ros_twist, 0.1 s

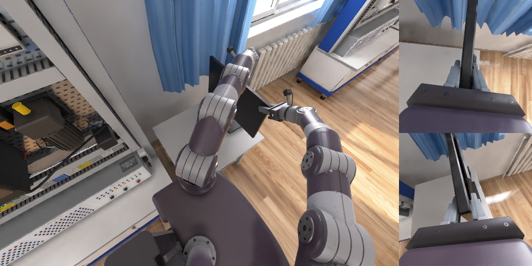R 550 305 387, 10 79 -61, 99 -12 0, 27. L 553 611 389, 2 58 -81, 100 -7 -2, 26. Camera -14 62 1016, 28 42 -86, 83 -56 0

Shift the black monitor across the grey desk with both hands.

right_twist: {linear: {x: 0.004, y: 0.004, z: -0.004}, angular: {x: 0.00, y: 0.00, z: 0.00}}
right_gripper: {position: 0.018}
left_twist: {linear: {x: 0.004, y: 0.004, z: -0.005}, angular: {x: 0.00, y: 0.00, z: 0.00}}
left_gripper: {position: 0.000}
